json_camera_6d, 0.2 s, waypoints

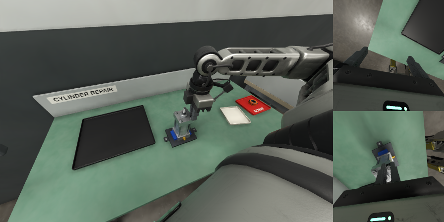R 105 18 438, 0 71 70, 19 69 -70, 12. L -409 106 213, 0 71 71, 84 -38 39, 110. Base. Head -33 45. Camera 478, 0 -71 -71
{"right": {"position": [0.105, 0.018, 0.438], "rotation": [0.982, -0.133, 0.132, 0.187, 0.692, -0.697], "gripper": 0.012}, "left": {"position": [-0.409, 0.106, 0.213], "rotation": [-0.545, -0.592, 0.594, 0.839, -0.385, 0.385], "gripper": 0.110}, "base": [0.000, 0.000, 0.000], "head": [-0.575, 0.784]}

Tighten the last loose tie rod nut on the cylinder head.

{"right": {"position": [0.105, 0.019, 0.436], "rotation": [0.954, 0.212, -0.213, -0.301, 0.672, -0.677], "gripper": 0.000}, "left": {"position": [-0.408, 0.106, 0.213], "rotation": [-0.545, -0.592, 0.594, 0.839, -0.385, 0.385], "gripper": 0.110}, "base": [0.000, 0.000, 0.000], "head": [-0.573, 0.784]}
